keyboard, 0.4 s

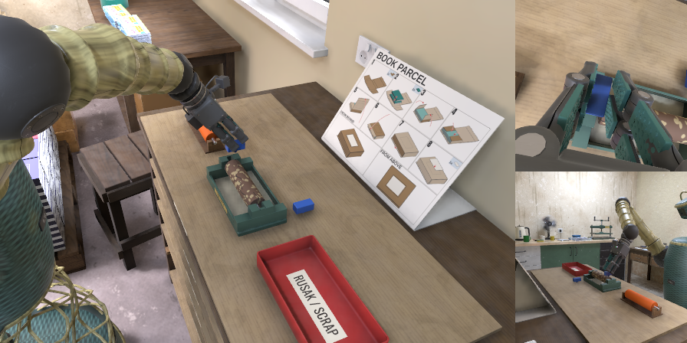R -49 544 858, 53 82 22, 39 0 -92, 21. Camera 675, 1 60 80, 100 -1 0

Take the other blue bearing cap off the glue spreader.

> d69 f15 w29 x10
